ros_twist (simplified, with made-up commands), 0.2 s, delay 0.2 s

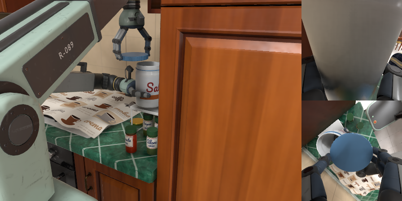R 632 -16 337, 2 -2 -100, -87 49 -3, 94, tips 0 -57 146, 12 54 147, -12 53 147. L 680 -76 195, -1 -100 -1, -100 1 0, 84, tips 0 52 145, 12 -50 146, -12 -50 146. Camera -50 -489 461, 81 48 -34, 51 -86 1

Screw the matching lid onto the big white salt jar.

right_twist: {linear: {x: 0.037, y: -0.013, z: -0.007}, angular: {x: 0.01, y: 0.05, z: 0.32}}
right_gripper: {position: 0.079}
right_thumb: {thumb_x: 0.000, thumb_y: 0.000, thumb_z: 0.000}
right_index: {index_x: 0.000, index_y: 0.000, index_z: 0.000}
right_middle: {middle_x: 0.000, middle_y: 0.000, middle_z: 0.000}
left_twist: {linear: {x: 0.002, y: 0.004, z: 0.001}, angular: {x: 0.00, y: 0.00, z: 0.00}}
left_gripper: {position: 0.069}
left_thumb: {thumb_x: 0.000, thumb_y: 0.000, thumb_z: 0.000}
left_index: {index_x: 0.000, index_y: 0.000, index_z: 0.000}
left_middle: {middle_x: 0.000, middle_y: 0.000, middle_z: 0.000}
